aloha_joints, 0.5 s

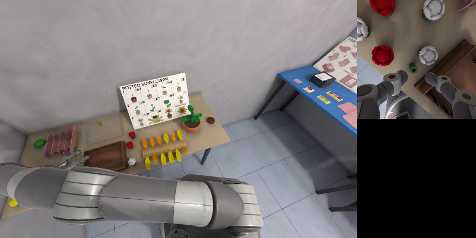R joints -95 64 -11 52 -24 75 89, 121 741 71, 22 2 -98, 92 -32 20, 31, tips 0 -28 176, 30 125 157, 0 26 178, -30 125 157. Torso joints 701. Base. Camera 13 164 811, 58 6 -81, 10 -99 0
[-1.652, 1.118, -0.187, 0.903, -0.427, 1.310, 1.557, 0.20, 0.000, -0.028, 0.176, 0.030, 0.125, 0.157, 0.000, 0.026, 0.178, -0.030, 0.125, 0.157, 0.701, 0.000, 0.000, 0.000]

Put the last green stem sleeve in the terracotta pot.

[-1.645, 1.171, -0.182, 0.893, -0.411, 1.255, 1.584, 0.20, 0.000, -0.028, 0.176, 0.030, 0.124, 0.158, 0.000, 0.025, 0.179, -0.030, 0.124, 0.157, 0.701, 0.000, 0.000, -0.001]
